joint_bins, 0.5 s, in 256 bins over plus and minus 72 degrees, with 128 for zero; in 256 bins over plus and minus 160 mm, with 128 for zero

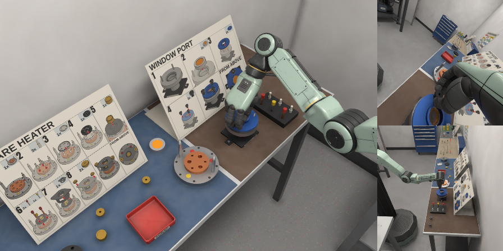R joints -1 43 65 39 -113 -91, 670 125 997, 0 0 -100, -27 96 0, 17, tips 19 38 148, 30 74 149, 8 74 149, -13 51 67. Torso joints 716. Camera 90 686 1899, 55 -34 -76, -53 -85 0

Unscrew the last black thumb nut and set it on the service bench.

128 124 141 130 129 143 4 128 128 128 128 128 128 128 128 128 128 128 128 128
